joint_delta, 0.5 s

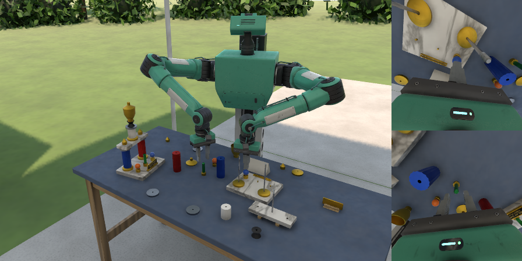R joints 108 23 -125 100 -77 60 23, 572 -97 95, 0 0 -100, 71 -70 0, 34. L joints 98 29 -113 100 94 -70 65, 574 110 85, -1 0 -100, -6 -100 0, 0. Torso joints 540. Base. Camera 1886 343 869, -86 -31 -42, -33 95 -3

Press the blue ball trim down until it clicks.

L492498498497493505501500 B500500500
